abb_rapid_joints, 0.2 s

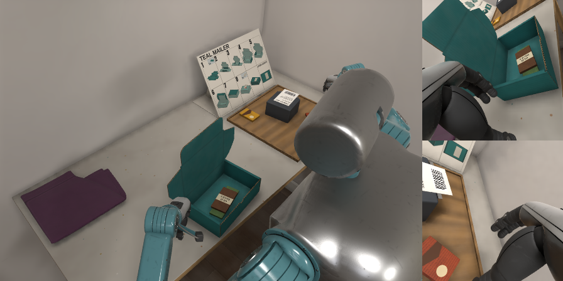R joints 12 60 22 64 41 -60 11, 408 -754 950, 3 -6 -100, 72 -69 7, 90, tips 15 -6 125, 21 100 126, 4 99 126. L joints 28 48 -29 132 60 -72 -1, 389 154 973, 5 -7 -100, -58 81 -8, 60, tips 15 -9 124, 21 -84 125, 4 -84 125. Torso joints 344. Base. Camera -54 513 1818, 50 -54 -67, -73 -68 0
T_ROB_R: MoveAbsJ [12.4,60.2,22.3,64.0,41.2,-60.1,11.1], vmax, fine, tool0;
T_ROB_R: g_MoveTo 90.1;
T_ROB_R: Set_thumb [15.3,-5.7,124.6];
T_ROB_R: Set_index [21.2,99.6,125.6];
T_ROB_R: Set_middle [3.6,99.0,125.8];
T_ROB_L: MoveAbsJ [28.0,48.2,-28.9,131.9,60.2,-72.5,-0.5], vmax, fine, tool0;
T_ROB_L: g_MoveTo 60.2;
T_ROB_L: Set_thumb [14.6,-8.8,124.3];
T_ROB_L: Set_index [21.1,-84.2,125.4];
T_ROB_L: Set_middle [4.5,-83.9,125.1];
Set_torso [344.1];
Set_base [0.0,0.0,0.0];

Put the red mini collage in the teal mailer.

T_ROB_R: MoveAbsJ [19.3,54.5,23.5,64.1,34.3,-64.6,8.4], vmax, fine, tool0;
T_ROB_R: Set_thumb [15.5,-6.5,124.6];
T_ROB_R: Set_index [21.2,98.9,125.6];
T_ROB_R: Set_middle [3.7,98.8,125.7];
T_ROB_L: MoveAbsJ [27.8,48.3,-28.9,131.8,60.2,-72.3,-0.7], vmax, fine, tool0;
T_ROB_L: g_MoveTo 60.0;
T_ROB_L: Set_index [21.1,-83.9,125.4];
T_ROB_L: Set_middle [4.5,-83.6,125.2];
Set_torso [345.2];
Set_base [0.0,-0.1,0.0];
